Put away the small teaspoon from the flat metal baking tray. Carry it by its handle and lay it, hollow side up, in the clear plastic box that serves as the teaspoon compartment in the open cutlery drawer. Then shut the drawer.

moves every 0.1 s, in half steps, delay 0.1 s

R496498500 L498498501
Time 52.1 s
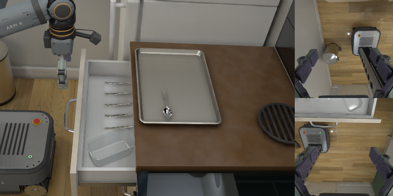C544 R455681458500600500507500400106e379647440 L445681657500600500507500400106e367604670

R497498499
R506498494500504496500
R515498483501512490500
R531498471504524483500
R546500457507534477500
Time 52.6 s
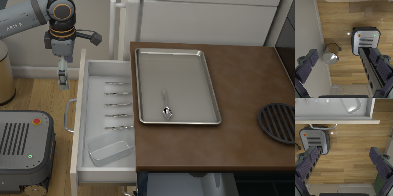C544 R457681456503600500503500400106e380648440 L445681657500600500507500400106e367604670

R562502445509544473500e523554500
R572506434510554470500e534570505
R583512429514562470500e549586510 L497498502
R592524428519570469500
R601536432522576472500
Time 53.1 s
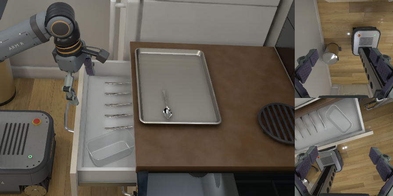C544 R472682443523597504468511406106e385662440 L445681657500600500507500400106e367604670

R607548445526578477500
R611562463528578485500
R617572490528578492500
R622578521528574499500
R621576554525568503500
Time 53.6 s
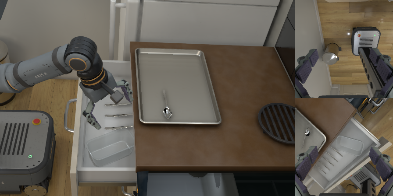C544 R495694434537593506427533441106e404681449 L445681656500600500507500400106e367604670

R619570584521562508500
R612558611516554511500
R603544631510546515500
R591528646505536516500
R578512651500530514500
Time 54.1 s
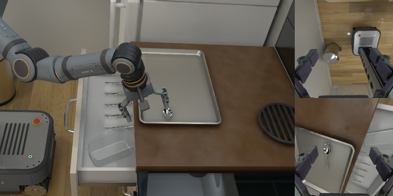C544 R519708453532595506407532481106e428686472 L445681657500600500507500400106e366604670

R564500647495524510500
R551490633491518508500
R537484616490514506500
R527482596492510505500
R517484572492506503500
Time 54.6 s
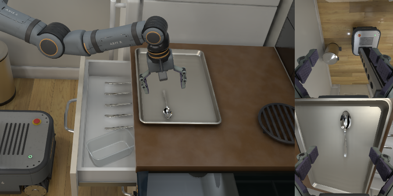C544 R531708481524597498403524494106e441679494 L445681657500600500507500400106e366604671

R508488547494504501500
hold
hold
hold
hold
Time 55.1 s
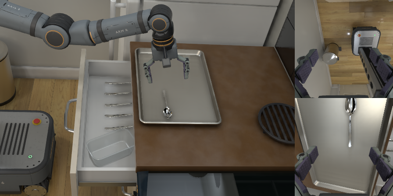C544 R533707489523597493403522496106e443676502 L445681657500600500507500400106e366604671

hold
hold
R493496500
hold
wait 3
R496506493501500502480
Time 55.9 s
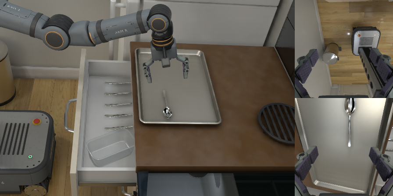C544 R533706489523597494403523496106e443677502 L445681657500600500507500400106e366604671

R497514488500500504460
R497522483
R496522482499500506460
R496524482499500506460
R496522482499500506460
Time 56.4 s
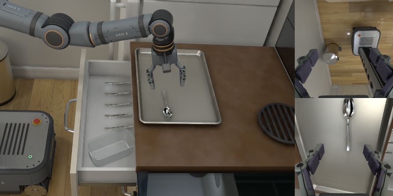C544 R533710486520598494402520496078e443675501 L445681657500600500507500400106e366604671

R497522483500498504460
R496522486500498504467
R495528489
R496532490
R496538493
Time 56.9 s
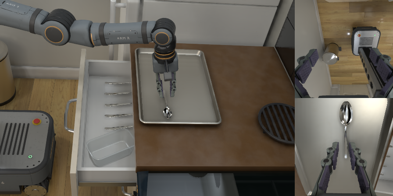C544 R533716483516598494401516495023e444671500 L445681657500600500507500400106e366604671

R495536496
R494526499500500500500
hold
hold
hold
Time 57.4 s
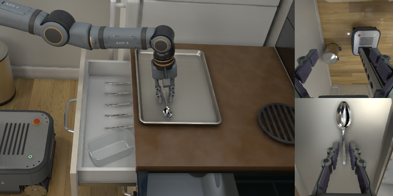C544 R533721483516599494401516495022e444672499 L444681657500600500507500400106e366604671

hold
R497506499500500500477
hold
hold
hold
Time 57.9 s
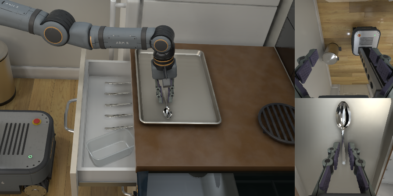C544 R533721483516599494401515495014e444671499 L444681657500600500507500400106e367604671

hold
hold
hold
hold
R496500500 L499494498
R496486500e501478502 L499480498e503480498
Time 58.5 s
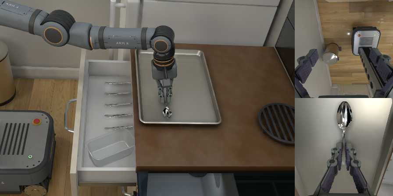C544 R533721483516599494401516495006e444672499 L444681657500600500507500400106e367604671

R496468500e501458502 L499462498e503462498
R496446500e501440502 L497446499e503446498
R494438501e501436502 L493442500e505442497
R494442501e501440502 L493446500e506444499
R496458500e501452502 L496460500e506456499
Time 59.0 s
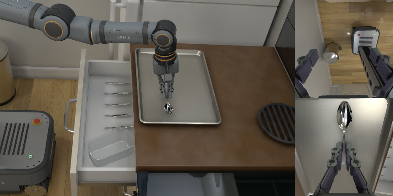C544 R533714483516599494401515495006e444665500 L445674657500600500507500400106e366597671

R496476500
hold
R496496500
L497496499
hold
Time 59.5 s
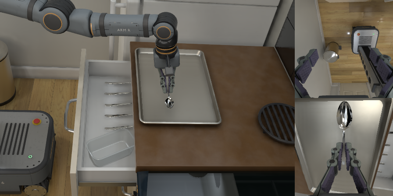C544 R533710483516599494401515495006e444659500 L445669657500600500507500400106e366592671

hold
R484498493500490500500
R474498485497478499500
R461498475496466500500
R453498470496458500500
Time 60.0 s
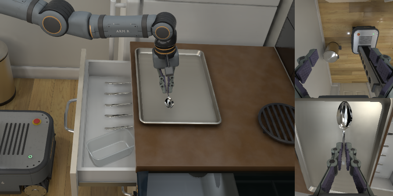C544 R532709482516598494402516490006e443664499 L445669657500600500507500400106e366592671

R449496468497456502500
R448496469497454502500
R450496470495452503500
R450498470495452503500
R452498469497452502500
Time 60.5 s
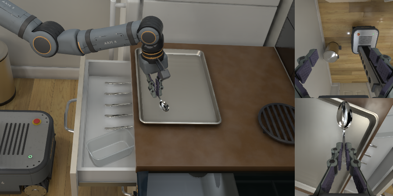C544 R522709476518598496410515460006e436678491 L445669657500600500507500400106e366592671

R452498469497452502500
R451496467497452502500
R450496470496454500500
R450496470496454500500
R453496470496454500500
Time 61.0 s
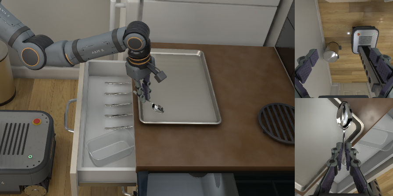C544 R513709469518598499429512431006e429684483 L445669657500600500507500400106e366592671

R452496469495452503500
R452496469495452503500
R452498469497454502500
R452498469496454500500
R453496470496454500500
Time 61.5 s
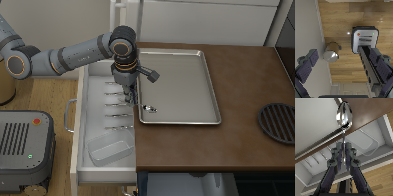C544 R503708463517599502457509410006e421687473 L445669657500600500507500400106e366592671

R453496470496452500500
R453496470497452502500
R452496469497454502500
R453496470497454502500
R454498472496454500500
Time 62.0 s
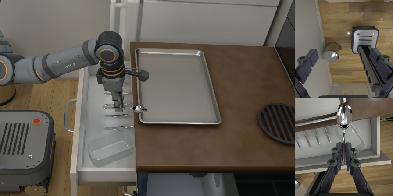C544 R494708456515599504490506401006e412686463 L445669657500600500507500400106e366592670

R458504474496454500500
R461510475496454500500
R462526477497454502500
R465544477496454500500
R472578482496458500500
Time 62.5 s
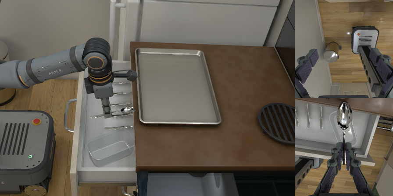C544 R485710451513599506524503403006e402683455 L445669657500600500507500400106e367592670

R481602488496462500500
R491606496497470502500
R496588500497476499500
R498554501497486499500
hold
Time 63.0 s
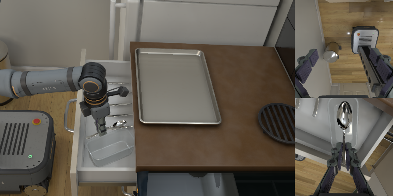C544 R482729448510599507548501412006e397687455 L445669657500600500507500400106e367592670

R496504500
hold
hold
hold
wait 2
R499496503
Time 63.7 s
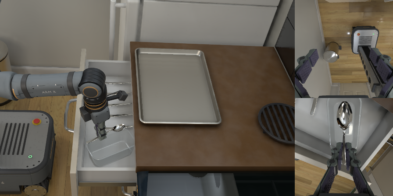C544 R482732448510599506551500414006e396688455 L445669657500600500507500400106e367592670

hold
hold
hold
R509520506
R519542512
R524572516
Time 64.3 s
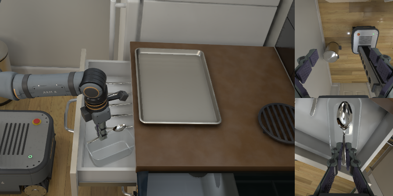C544 R483734449510599506551500414006e397689456 L444669657500600500507500400106e367592670

R521586515
R513588509499498498500
R505576504
R498560501
R498546501
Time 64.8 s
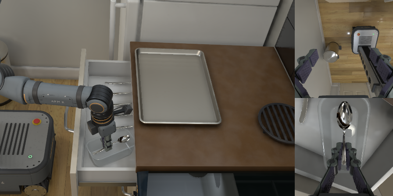C544 R487751451510599507552500414006e401696465 L445669657500600500507500400106e367592670

R498536501
R498530501
R497520499
hold
hold
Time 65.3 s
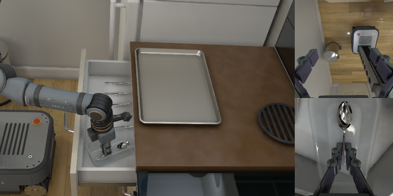C544 R487758451510599506552500414006e402698467 L445669657500600500507500400106e366592670

hold
hold
R498498501500500500513
hold
hold
hold
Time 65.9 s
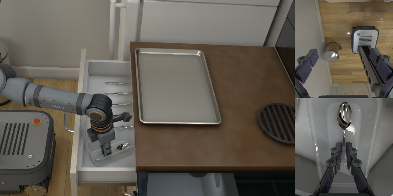C544 R486759451511599506552500414013e402698467 L445669657500600500507500400106e367592670

R498492501
R498472501
R498444501
R496410500
R493388500
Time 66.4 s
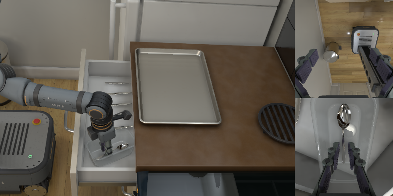C544 R487755451511599506552500414019e401698466 L445669657500600500507500400106e367592670

R481376500
R470378498
R464394499
R466418498
R477448500
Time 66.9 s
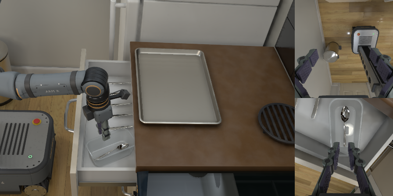C544 R483731450511599506551499414019e397689456 L445669657500600500507500400106e367592670

hold
hold
hold
hold
hold
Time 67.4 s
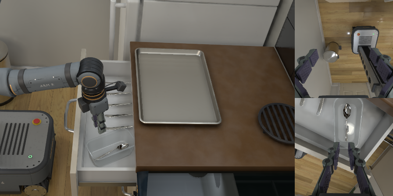C544 R480725450511599506552500414019e395685453 L445669657500600500507500400106e367592670

hold
hold
R497498499
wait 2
R482498523500506500500
R465498550499510498500
R445498582501516497500
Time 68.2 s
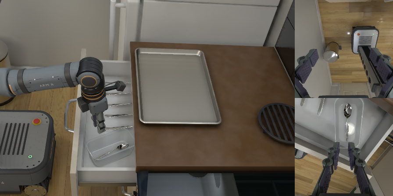C544 R479725452511599506550500413019e394685452 L445669657500600500507500400106e367592670

R434498603501520497500
R426500615503522498500
R425500621504522500500
R423500622504522500500
R425500621504522500500
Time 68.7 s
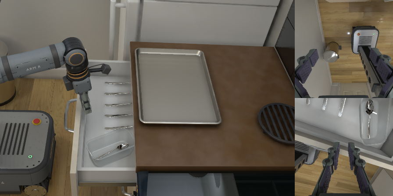C544 R466726473514599504537498407019e382675444 L444669657500600500507500400106e367592670

R425502621503522498500
R425504618503522498500
R431512612503522498500
R438520600503524498500
R456548577502524499500
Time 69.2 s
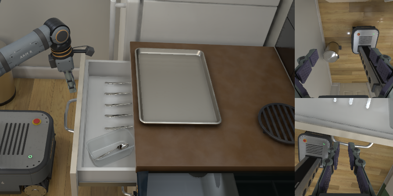C544 R451727498516599503522499402019e378683448 L444669657500600500507500400106e367591670

R474582549502524499500
R503590527501520497500
R529576512500514493500
R554546506500508486500
R569524504501502478500
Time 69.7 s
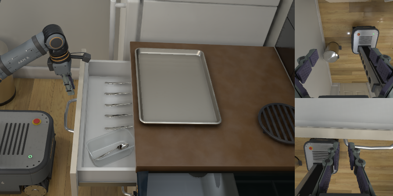C544 R450742507519598502508500400019e368714478 L444669657500600500507500400106e367591670

R588510504501500468500
R609508505502500461500
R625506507503500456500
R629508506503500456500
R630506508502500454500
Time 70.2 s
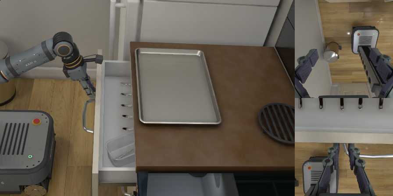C544 R471745508542591503507500400019e371719489 L444669657500600500507500400106e367591670

R627504507502500454500
R615504506503500456500
R598502505503500460500
R578500503502500473500
R563498503
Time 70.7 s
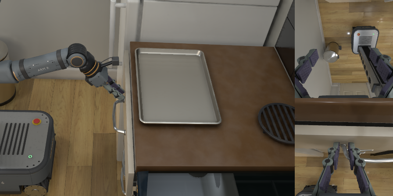C544 R495746510567574505507500400019e378721497 L445669657500600500507500400106e367591670

R553498502500500493500
R549498502
R534498502
R517498501
hold
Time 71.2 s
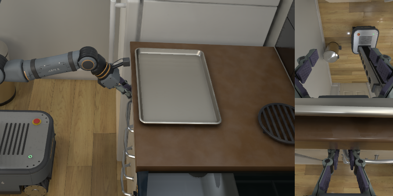C544 R506747511570571505507500400019e386720501 L445669657500600500507500400106e367592670

hold
hold
R477490498
R447480495500500500540
R410464493500500500540
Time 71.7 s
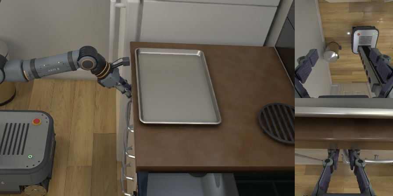C544 R505746511571571505507500400019e386720501 L445669657500600500507500400106e367591670

R393448491500500500540
R398444491500500500540
R418450493500498500540
R448468497500498500540
R476486499501498502540
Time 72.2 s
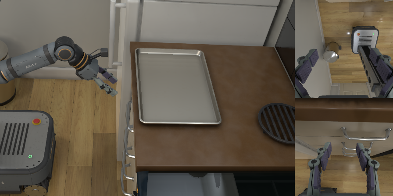C544 R486736509571570505507500400063e370719491 L444669657500600500507500400106e367592670

R491496501501500502536
hold
hold
hold
hold
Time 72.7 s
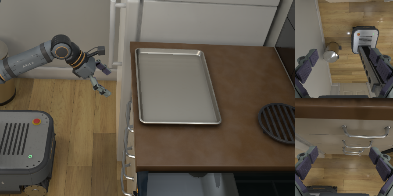C544 R484735509570571505507500400105e368718488 L445669657500600500507500400106e367591670

hold
hold
hold
R499498498
hold
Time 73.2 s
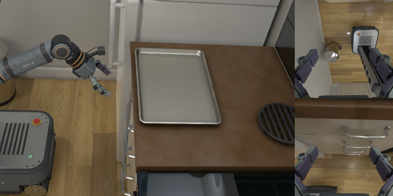C544 R484735509570571505507500400105e368718488 L445669657500600500507500400106e367592670

hold
R499500498
